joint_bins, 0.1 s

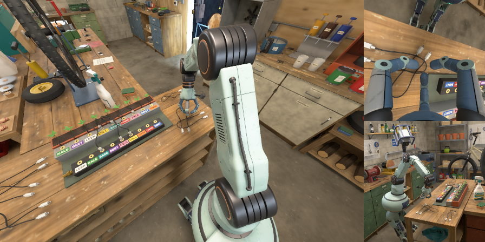R joints 23 28 91 8 81 -102, 386 -142 992, -38 26 -89, 29 95 15, 25, tips 0 -21 133, 18 10 132, -18 10 132. Torso joints 267. Base. Camera 34 165 1510, 50 -37 -78, -60 -80 0

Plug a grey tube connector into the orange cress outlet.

129 136 126 129 127 120 46 128 128 128 128 128 128 128 128 128 128 128 128 128
